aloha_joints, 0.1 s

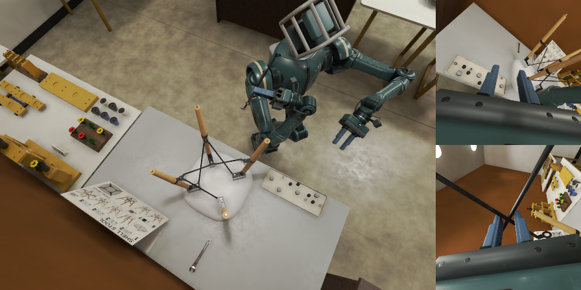R joints 67 8 -20 115 57 97 56, 249 -328 1249, -53 -83 19, -42 6 -90, 22. L joints 94 38 -76 110 -101 38 50, 504 -34 1054, 46 -80 -37, -67 -59 45, 34. Torso joints 259. Base. Camera 741 -603 2003, -40 8 -91, 32 95 -6
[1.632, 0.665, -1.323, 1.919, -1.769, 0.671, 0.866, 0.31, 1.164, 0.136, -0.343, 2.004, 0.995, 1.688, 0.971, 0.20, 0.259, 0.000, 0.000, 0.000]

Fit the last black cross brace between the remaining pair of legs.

[1.632, 0.665, -1.323, 1.919, -1.770, 0.671, 0.867, 0.31, 1.163, 0.136, -0.343, 2.004, 0.996, 1.687, 0.970, 0.00, 0.259, 0.034, 0.030, 0.000]
